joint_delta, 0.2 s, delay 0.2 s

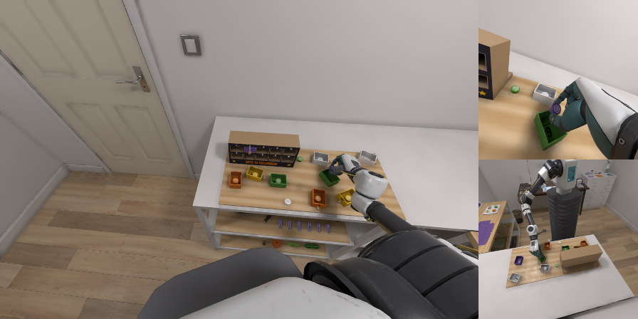R joints -25 51 81 -14 -13 96, 389 -567 80, 40 6 -91, 75 -59 29, 11, tips 15 28 124, 15 65 125, 6 43 67, -10 41 60, -21 40 54. Torso joints 449. Base. Camera 61 -30 745, 59 -19 -78, -31 -95 0

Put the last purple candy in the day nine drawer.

R522557465744312375489t500505499i500496499m500500500r500500500l501500501 B500500500
